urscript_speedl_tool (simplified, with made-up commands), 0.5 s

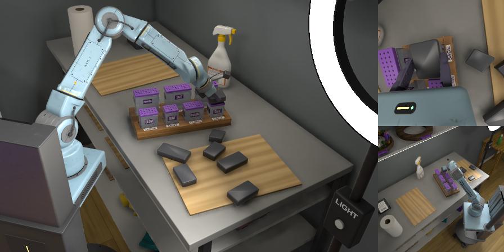R 139 803 1293, 58 77 26, 31 9 -95, 53. Base. Camera 936, 2 59 81, 100 -3 0

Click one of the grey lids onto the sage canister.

speedl(in_tool([-0.012, 0.002, 0.024, -0.01, 0.00, 0.01]), a=5)
rq_move(99)
set_base([0.000, 0.000, 0.000])
